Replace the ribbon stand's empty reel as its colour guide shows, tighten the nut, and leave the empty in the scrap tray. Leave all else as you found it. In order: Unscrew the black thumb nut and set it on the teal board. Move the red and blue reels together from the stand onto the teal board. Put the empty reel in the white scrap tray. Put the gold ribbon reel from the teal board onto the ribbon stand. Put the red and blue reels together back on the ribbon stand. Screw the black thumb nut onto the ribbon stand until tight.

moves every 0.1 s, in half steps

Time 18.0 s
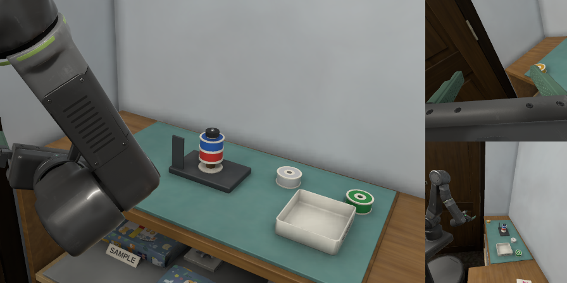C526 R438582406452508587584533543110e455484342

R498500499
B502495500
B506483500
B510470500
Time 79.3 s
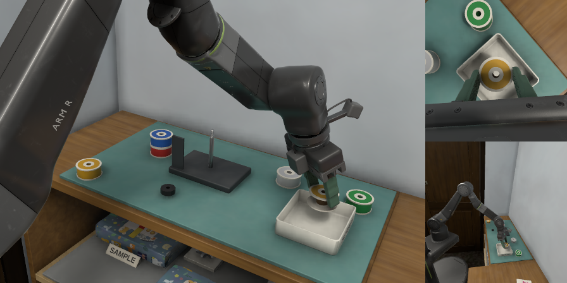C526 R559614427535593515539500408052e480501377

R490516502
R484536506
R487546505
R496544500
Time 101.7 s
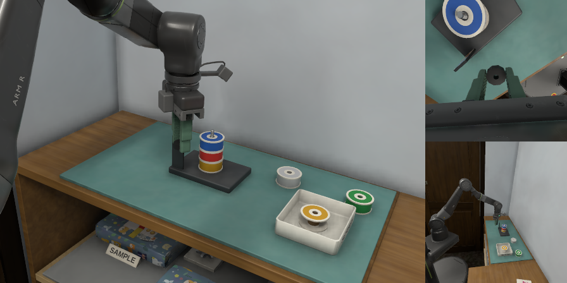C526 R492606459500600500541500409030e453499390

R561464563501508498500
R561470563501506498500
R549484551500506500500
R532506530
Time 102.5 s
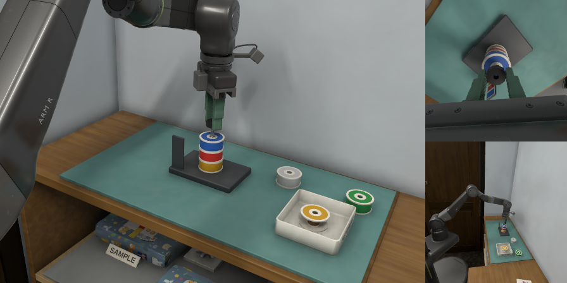C526 R506602475500600500536500407030e461511400

hold
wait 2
R498498495
hold
hold
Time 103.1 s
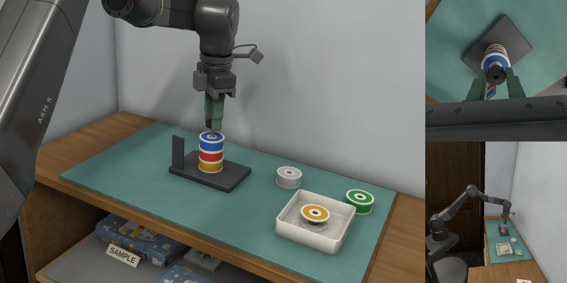C526 R506602474500600500536500407030e461511400

hold
R499502497
R498506499
R498510499
R499512497
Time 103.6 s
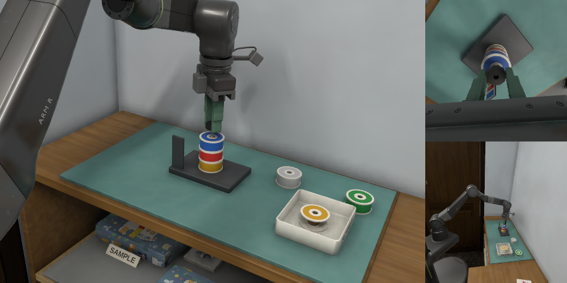C526 R506604474500600500536500407030e461512401

R499514497
R501514498
R499508497
hold
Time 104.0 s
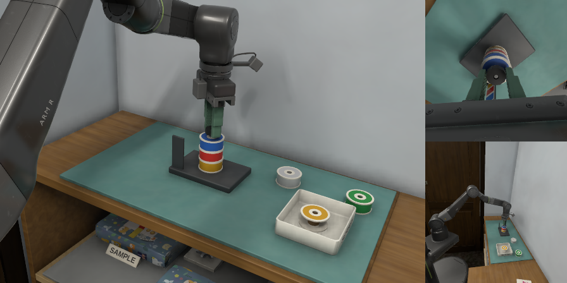C526 R506607474500600500536500407030e461513401

hold
R499502497500544500500
R499502497500588500500
R499502497500602500500
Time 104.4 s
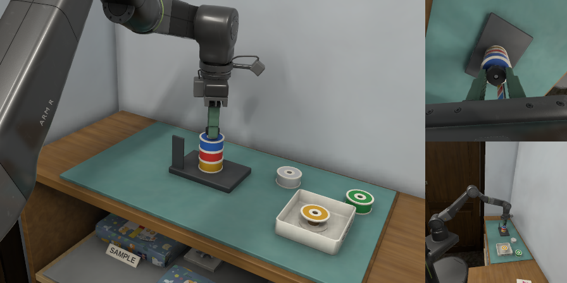C526 R506607474500600500495500400030e461513401

R499502497500604500500
R499502497500604500500
R499502497500604500500
R499502497500604500500
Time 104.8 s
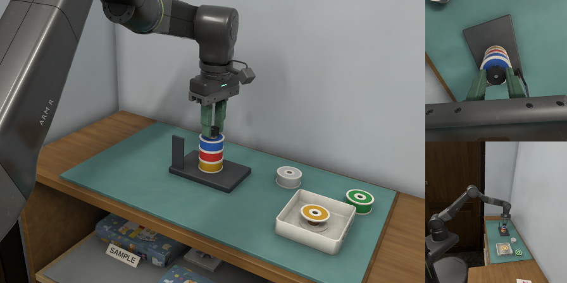C526 R506607474500600500426500433030e461513401

R499502497500606500500
R499502497500606500500
R499502497500604500500
R499502497500604500500
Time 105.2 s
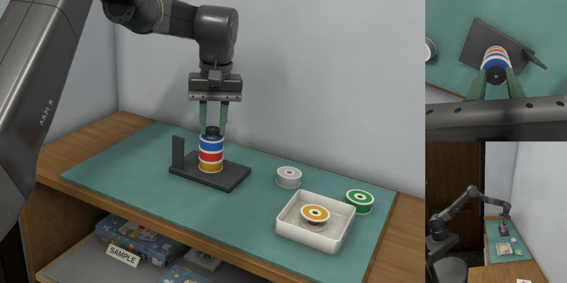C526 R506607474500600500400500505030e461513401

R499502497500604500500
R499502497500604500500
R499502497500604500500
R499502497500606500500
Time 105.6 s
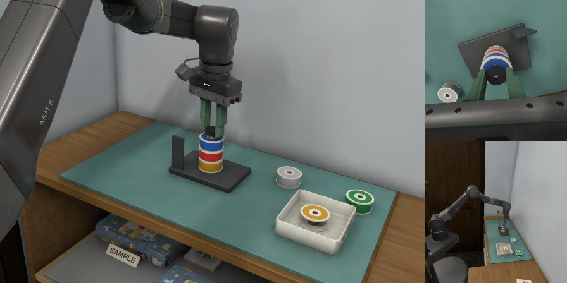C526 R506607474500600500433500575030e461513401

R499502497500606500500
R499502497500604500500
R499502497500604500500
R499502497500604500500
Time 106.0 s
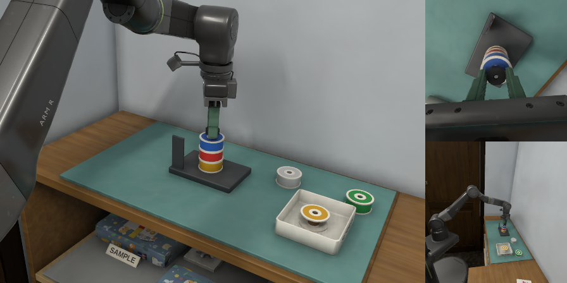C526 R506607474500600500506500600030e461513401

R499502497500604500500
R499502497500604500500
R499502497500604500500
R499502497500606500500
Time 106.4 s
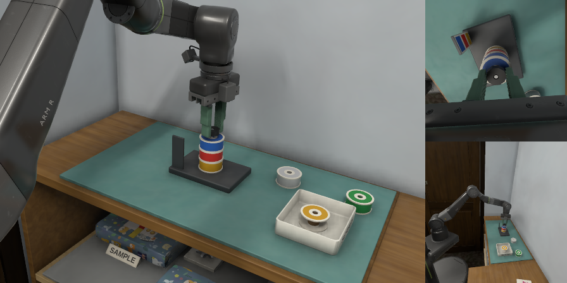C526 R506607474500600500568500574030e461513401

R499502497500606500500
R499502497500604500500
R499502497500596500500
R499502497500562500500
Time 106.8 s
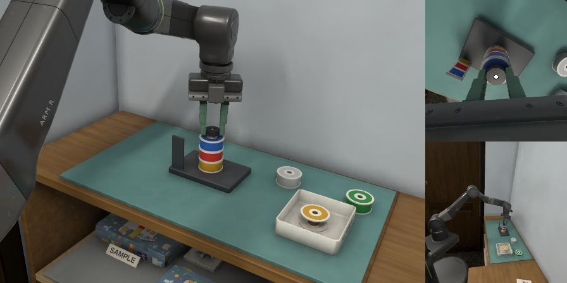C526 R506607474500600500600500506030e461513401

hold
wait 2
R499502497500500500510
R499502497500500500509
hold
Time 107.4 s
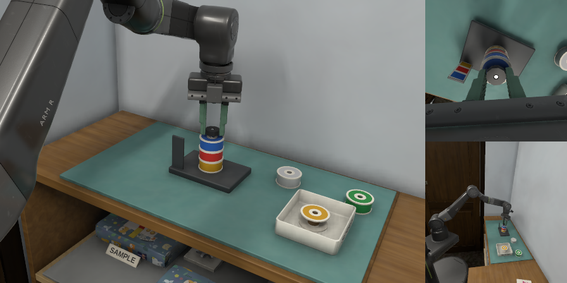C526 R506607474500600500600500496032e461513401

hold
hold
hold
R499498497500476500500
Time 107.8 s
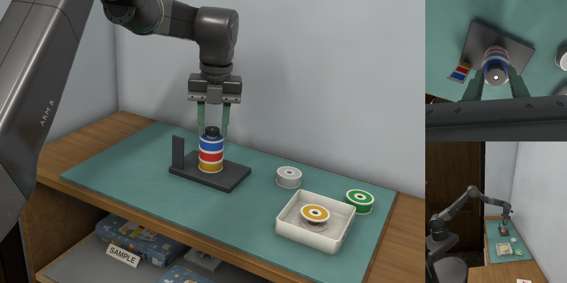C526 R506607474500600500600500496039e461513401

R499498497500432500500
R499498497500400500500
R499496497500392500500
R499496497500390500500
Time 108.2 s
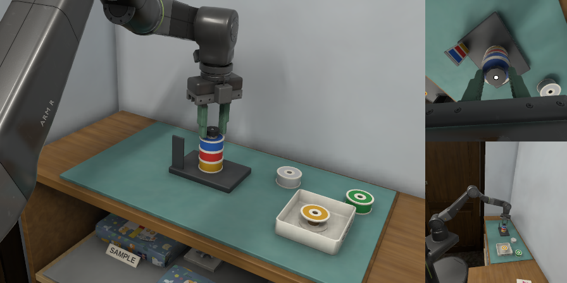C526 R506607474500600500587500549039e461513402

R499498497502390501500
R499498497502390501500
R499498497500390500500
R499498497501390498500
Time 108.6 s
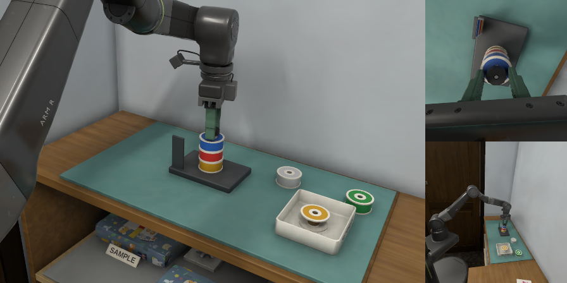C526 R506607474500600500511500599039e461513401

R498498499500390500500
R499496497500390500500
R501498498500392500500
R499498497500392500500
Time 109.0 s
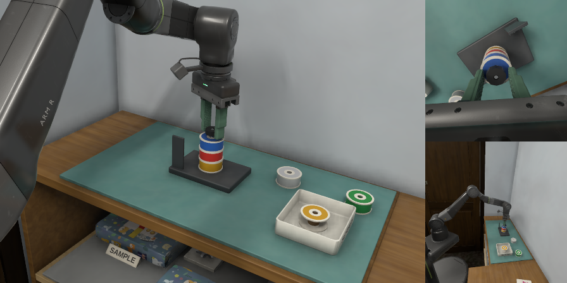C526 R506607474500600500434500575039e461513401

R499498497500390500500
R499498497500390500500
R499498497501390498500
R499498497501390498500
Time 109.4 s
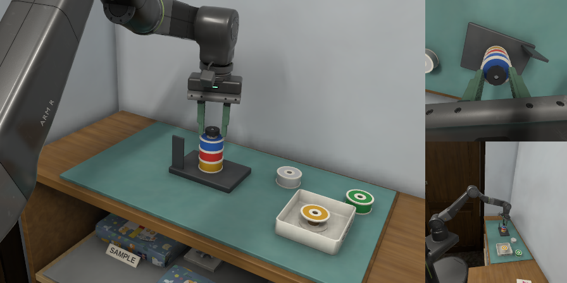C526 R506607474500600500400500501039e461513401

R499496497500390500500
R499498497500390500500
R499498497500390500500
R499498497500390500500
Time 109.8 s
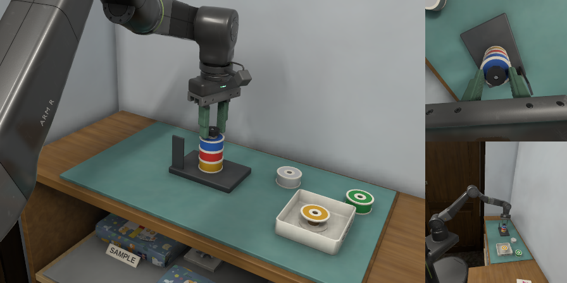C526 R506607474500600500432500426039e461513401

R499498497500392500500
R499498497500392500500
R498496499500390500500
R498498499501390498500
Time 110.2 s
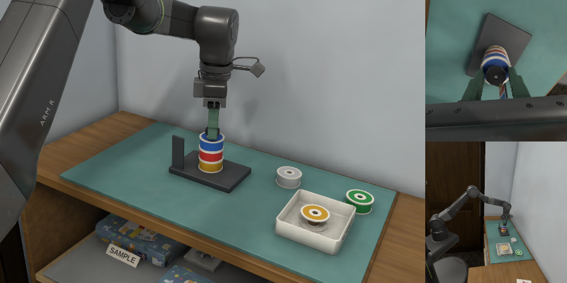C526 R506607474500600500498500400039e461513401

R499498497501390498500
R499498497500416500500
R501498498500460500500
hold
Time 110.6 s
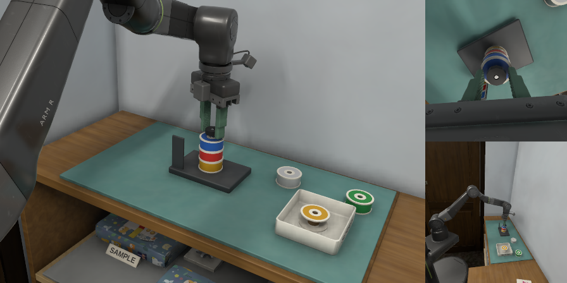C526 R506607474500600500562500422039e461513401

hold
hold
R499498497502500501461
hold
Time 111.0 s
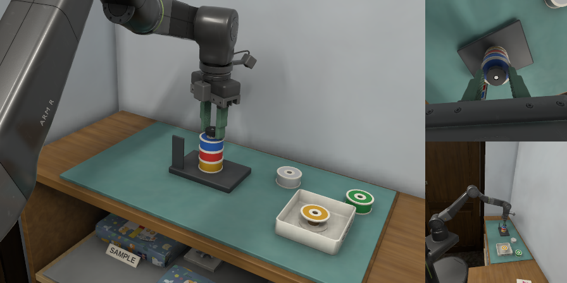C526 R506607474500600500563500423039e461513401

R499496497500500500500
hold
hold
hold
R499498497500526500500
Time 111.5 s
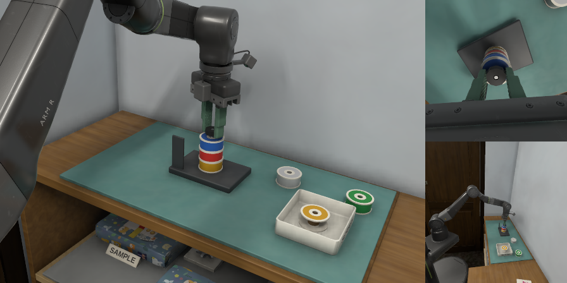C526 R506607474500600500563500423031e461513401

R499498497500570500500
R499498497500598500500
R499498497500608500500
R499498497500610500500
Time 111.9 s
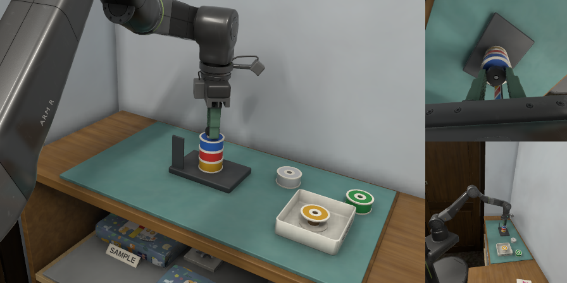C526 R506607474500600500513500401031e461513401

R499498497500610500500
R498498499500610500500
R498498499500610500500
R498498499502608501500
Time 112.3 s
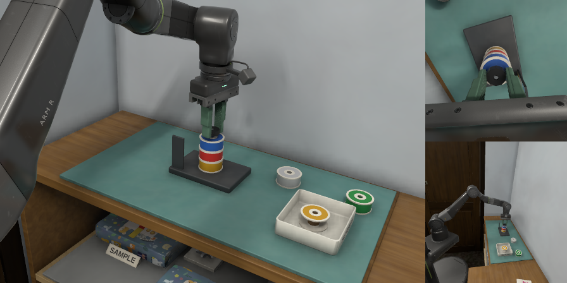C526 R506607474500600500427500431031e461513401

R498498499502608501500
R498498499500610500500
R498498499500610500500
R498498499502610501500
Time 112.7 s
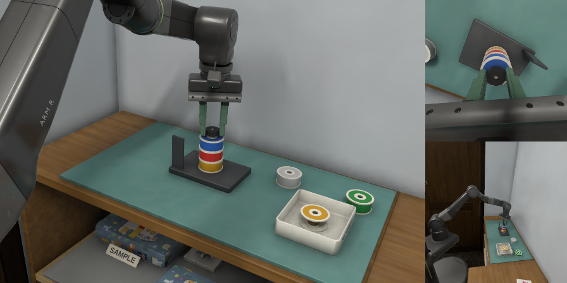C526 R506607474500600500400500497031e461513401

R500498500502610501500
R500498500500610500500
R500498500500610500500
R500498500502610501500
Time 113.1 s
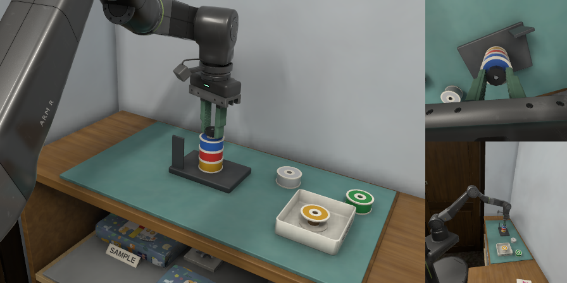C526 R506607474500600499431500572031e461513402

R501498498501610498500
R501498498501610498500
R501498498502610501500
R501498498500610500500
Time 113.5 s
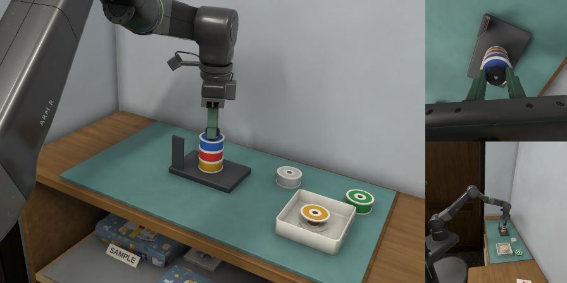C526 R506607474500600500518500598031e461513401

R501498498501610498500
R501498498501610498500
R499498497500610500500
R499498497500608500500
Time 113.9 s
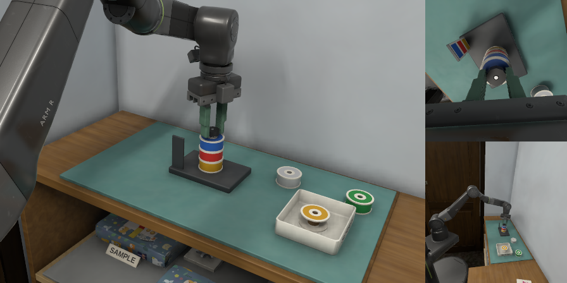C526 R506607474500600500585500553031e461513401

R499498497500608500500
R499498497500586500500
R499498497500542500500
hold
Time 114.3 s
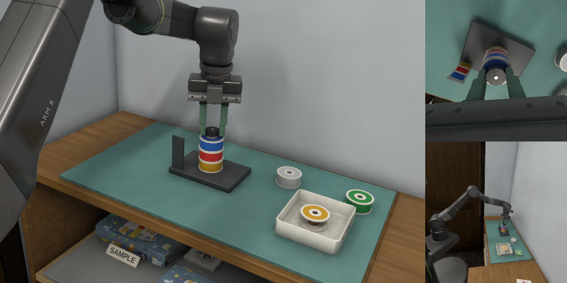C526 R506607475500600500600500496031e461513401

hold
R499498497500500500510
R499498497500500500508
hold
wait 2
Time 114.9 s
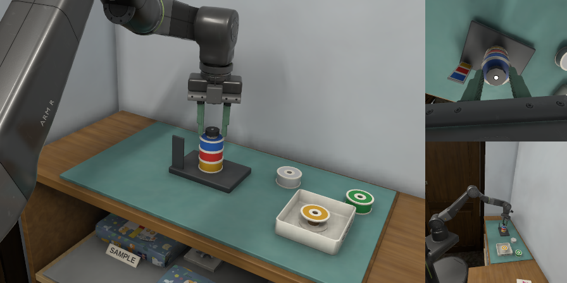C526 R506607474500600500600500496040e461513401

hold
R499498497500492500500
R499498497501452498500
R499498497501412498500
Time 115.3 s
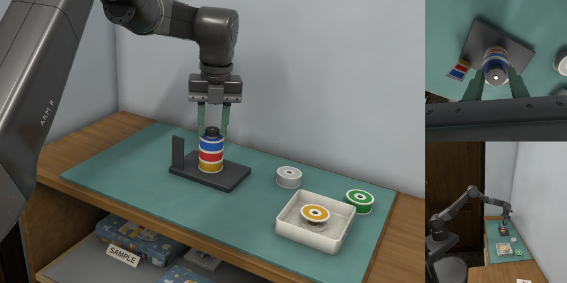C526 R506607474500600500600500503039e461513401

R499496497500394500500
R499496497500390500500
R499498497500390500500
R499498497500390500500
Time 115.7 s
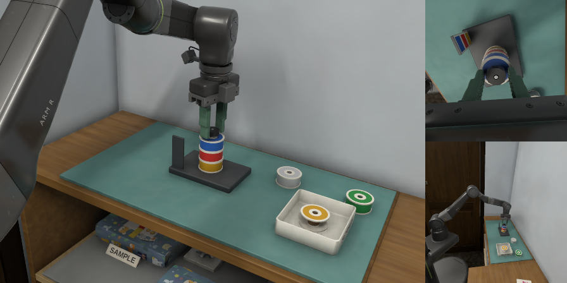C526 R506607474500600500559500580039e461513401

R499498497500390500500
R499498497500392500500
R499498497500392500500
R499498497500390500500
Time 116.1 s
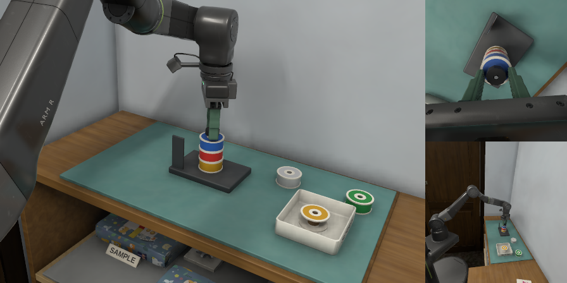C526 R506607474500600500481500598039e461513401

R499498497500390500500
R499498497500390500500
R499498497500390500500
R501496498500390500500
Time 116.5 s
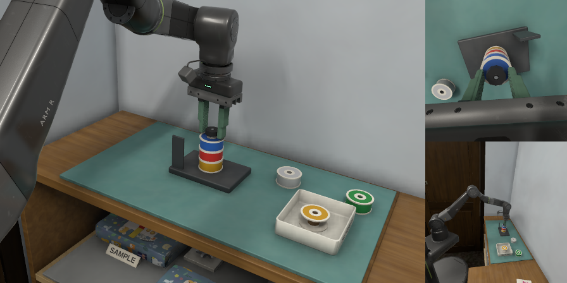C526 R506607474500600500414500551039e461513401

R501496498500390500500
R499498497501390498500
R499498497501390498500
R499498497500390500500
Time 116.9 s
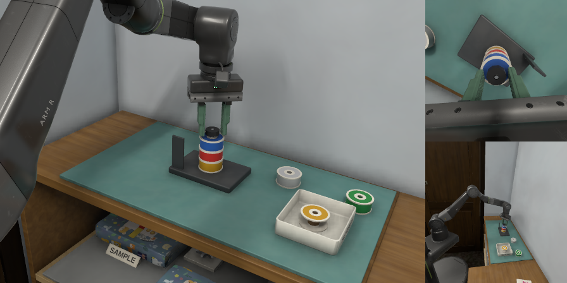C526 R506607474500600500405500470039e461513401

R499498497500392500500
R499498497500392500500
R498496499500390500500
R498498499500390500500
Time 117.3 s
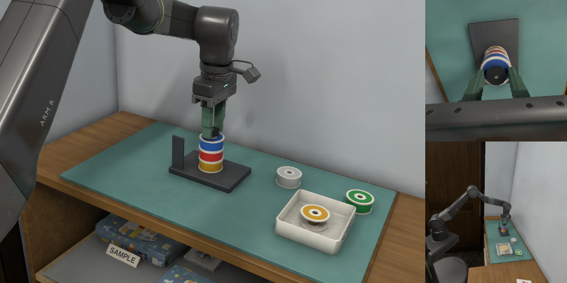C526 R506607474500600500458500409039e461513401

R499498497500390500500
R499498497500390500500
R499498497501390498500
R499498497501398498500
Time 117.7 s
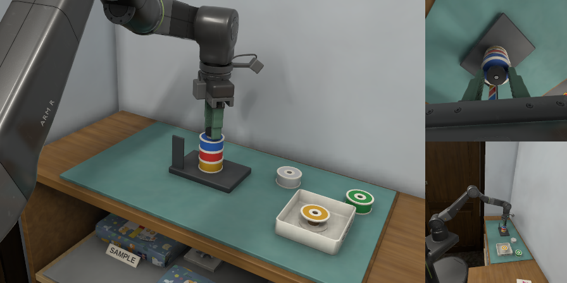C526 R506607474500600500540500408039e461513401

R499496497500438500500
R499496497500478500500
R499498497
hold
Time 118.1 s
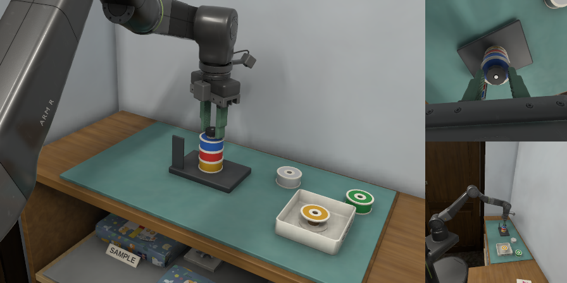C526 R506607474500600500564499423039e461513401

R499498497502502501461
hold
R499498497500500500500
hold
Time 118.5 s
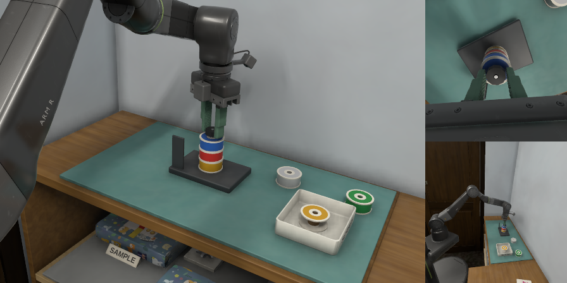C526 R506607474500600500563500423031e461513401

hold
hold
R499498497500508500500
R499498497500546500500
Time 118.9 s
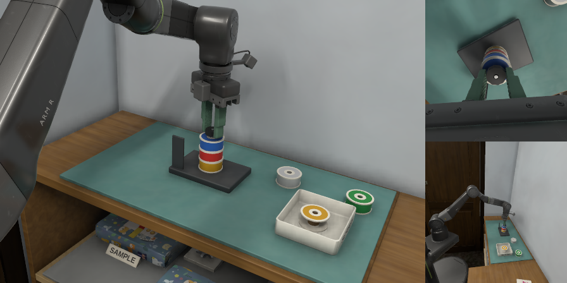C526 R506607474500600500558500418031e461513401

R499498497500588500500
R499498497500606500500
R499498497500608500500
R499498497500610500500
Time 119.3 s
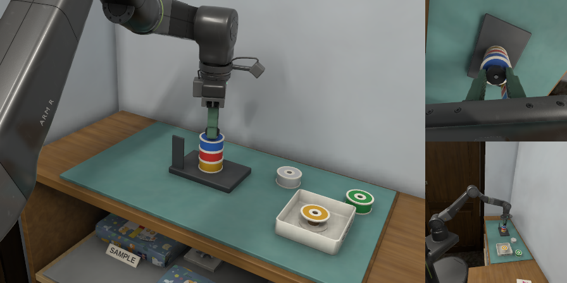C526 R506607474500600500482500402031e461513401

R499498497500610500500
R499498497500610500500
R499498497502610501500
R499498497502610501500
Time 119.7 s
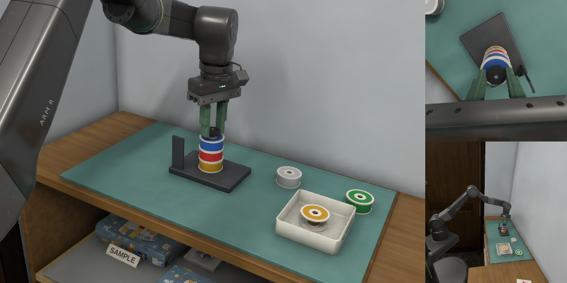C526 R506607474500600500415500447031e461513401

R499498497500610500500
R499498497500610500500
R499498497500610500500
R499498497500608500500
